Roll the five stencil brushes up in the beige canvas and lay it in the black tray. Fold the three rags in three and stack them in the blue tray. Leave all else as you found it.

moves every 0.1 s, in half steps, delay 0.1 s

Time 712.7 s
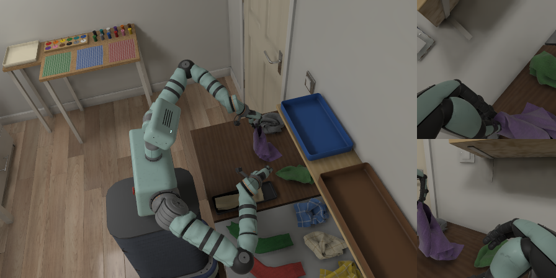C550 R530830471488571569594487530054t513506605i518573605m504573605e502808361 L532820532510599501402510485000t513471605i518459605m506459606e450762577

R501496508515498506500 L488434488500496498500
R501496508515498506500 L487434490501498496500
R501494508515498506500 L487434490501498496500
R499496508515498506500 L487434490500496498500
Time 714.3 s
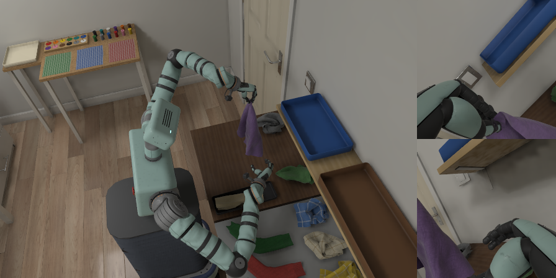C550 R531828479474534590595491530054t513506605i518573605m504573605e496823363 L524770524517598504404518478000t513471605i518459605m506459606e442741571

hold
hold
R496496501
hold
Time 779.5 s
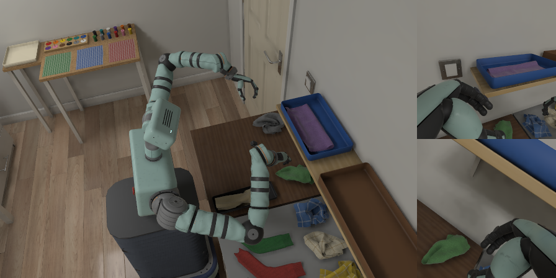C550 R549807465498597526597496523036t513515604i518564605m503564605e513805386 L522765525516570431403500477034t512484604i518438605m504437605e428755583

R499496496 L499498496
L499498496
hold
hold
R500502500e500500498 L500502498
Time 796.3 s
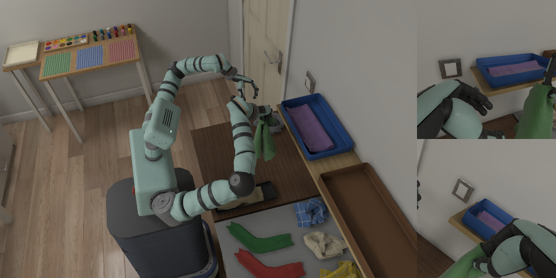C550 R535764492510596527596483522000t514531605i518543606m504539606e505744402 L522766524516570430403500477034t512484604i518438605m504437605e436770586

R492464485473506490500 L496514499486500496500
R492462485473508490500 L494514499484500496500
R492462485473506490500 L494516499484500496500
R492464483475506490500 L496516497486500496500
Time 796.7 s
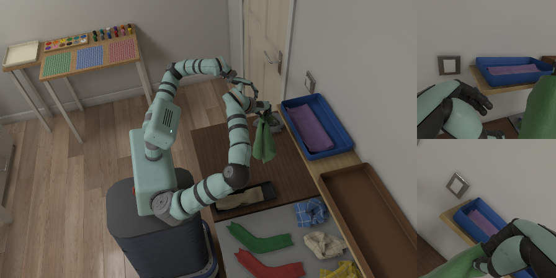C550 R535757488518598508596481521000t514531605i518543606m504539606e499736407 L522769524518561423403500477034t512484604i518438605m504437605e432774587

R494464483475506490500 L497516495486502498500
R494464483473506490500 L497516495484502498500
R492466485473506490500 L496514497484500496500
R492466485475508490500 L496516499486500496500
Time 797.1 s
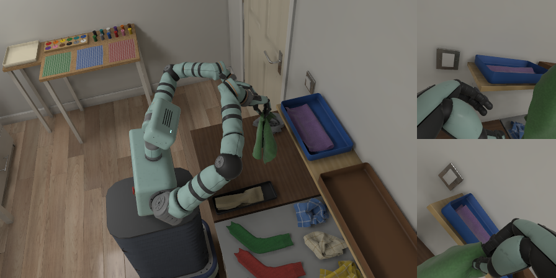C550 R534750484525596487595478521000t514531605i518543606m504539606e494730413 L522773524519552416402500478034t512484604i518438605m504437605e428777589

R492464483473508490500 L496516497486500496500
R492464483473506490500 L496514497484500496500
R494466483475506490500 L496516497486500496500
R494468483473506490500 L497516495486500496500
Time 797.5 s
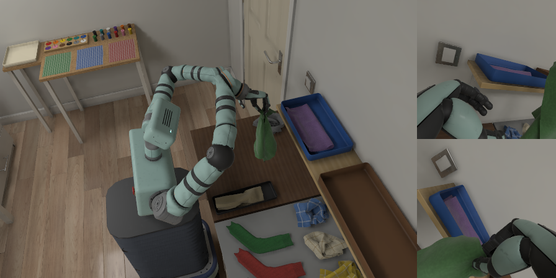C550 R533744481529591469595476521000t514531605i518543606m504539606e489727417 L521777524520543412402501478034t512484604i518438605m504437605e426780589

R494468483473506490500 L497516495484500498500
R494468485477506491500 L496514497486500498500
R494478489485504494500 L496508497492500497500
hold
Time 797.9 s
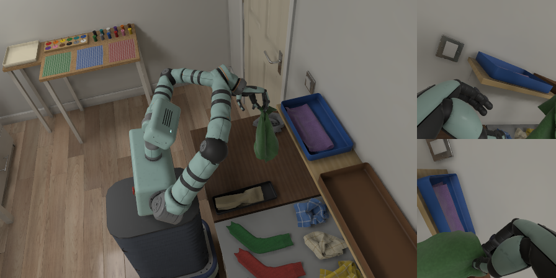C550 R532736478534580450594474521000t514532605i518543606m504539605e483724423 L521781524521532408403500478034t512484604i518438605m504437605e424784590

hold
hold
hold
hold
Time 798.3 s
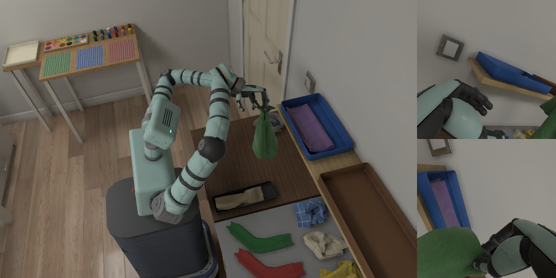C550 R532736477534579449594473521000t514532605i518543606m504539605e483724423 L521781524521531407403501478034t512484604i518438605m504437605e424784590

L496494497
hold
hold
hold
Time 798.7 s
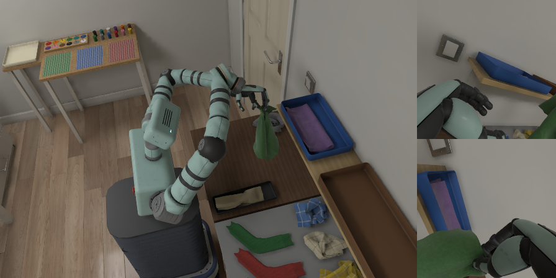C550 R532736478534579449594473521000t514532605i518543606m504539605e483724423 L521781524521531407403501478034t512484604i518438605m504437605e424784590

hold
hold
hold
hold
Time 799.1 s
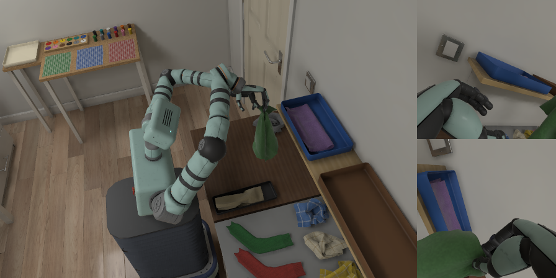C550 R532736477534579449594473521000t514532605i518543606m504539605e483724423 L521781524521531407403501478034t512484604i518438605m504437605e424784590

hold
hold
hold
hold
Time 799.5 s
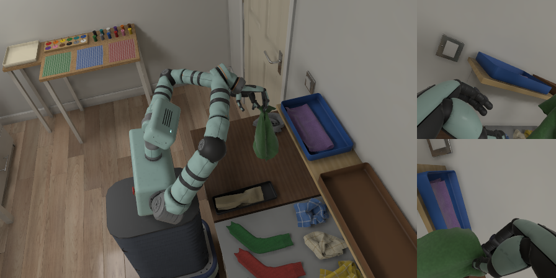C550 R532736477534579449594473521000t514532605i518543606m504539605e483724423 L521781524521531407403501478034t512484604i518438605m504437605e424784590

hold
hold
hold
hold
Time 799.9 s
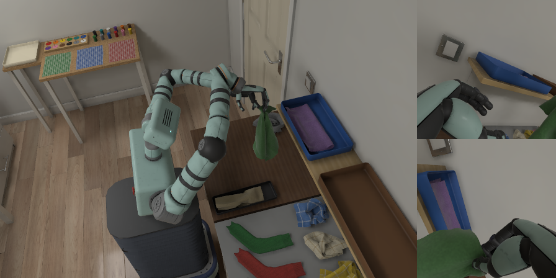C550 R532736477534579449594473521000t514532605i518543606m504539605e483724423 L521781524521531407403501478034t512484604i518438605m504437605e424784590

hold
hold
hold
hold
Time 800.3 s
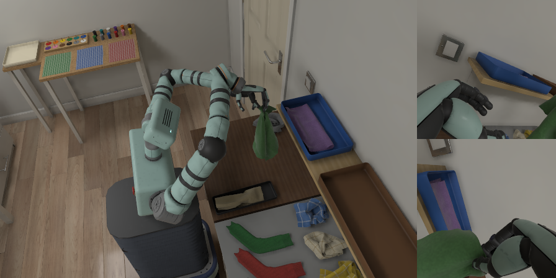C550 R532736477534579449594473521000t514532605i518543606m504539605e483724423 L521781524521531407403501478034t512484604i518438605m504437605e424784590

hold
hold
hold
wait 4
R499494496493488505500 L499500496498500500500
